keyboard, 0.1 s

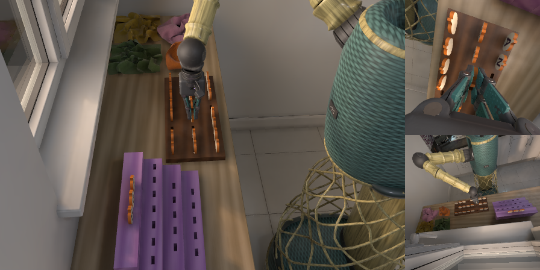R -27 913 1074, 0 100 0, -100 0 -7, 7. Camera 1026, 1 69 72, 100 -1 0

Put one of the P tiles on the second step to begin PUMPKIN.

> a3 r7 s21 x7
